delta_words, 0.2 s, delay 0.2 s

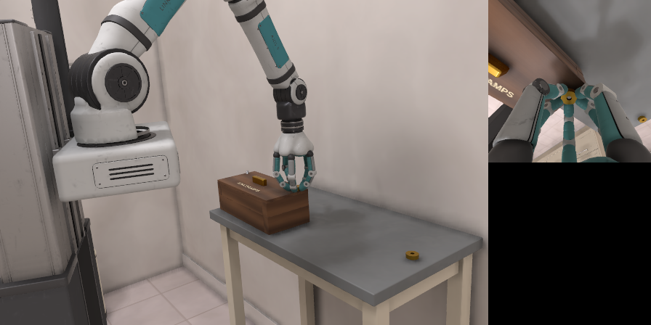R 112 349 1125, 0 100 0, 37 0 -93, 20, tips 0 -19 145, 18 3 145, 11 14 145, -11 13 145, -18 -5 145. Base. Camera 463, -2 24 97, 100 8 0

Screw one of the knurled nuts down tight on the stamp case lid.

R right 0 tipaway 0 close 15t500505498i493500496m492496496r503494496l509499496 B500500500
